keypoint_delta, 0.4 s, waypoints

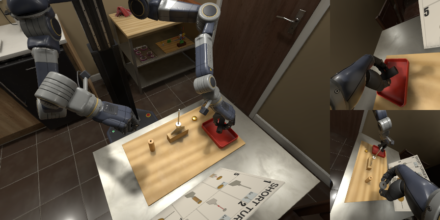R -155 464 298, 0 100 0, 100 0 9, 20, tips 15 29 124, 24 65 125, 6 64 125, -10 43 56, -22 42 51. L 239 638 411, 0 100 0, -92 0 39, 21, tips 15 -29 124, 24 -64 126, 6 -65 125, -10 -43 56, -22 -42 51. Base. Camera 1521, -3 78 62, 100 4 0

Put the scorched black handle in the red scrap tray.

R500500500515500502486499498t501508498i499495499m500497499r501499501l500500500 L501534501512499491485499502t501488497i499507498m500505498r500500500l501501500 B500500500
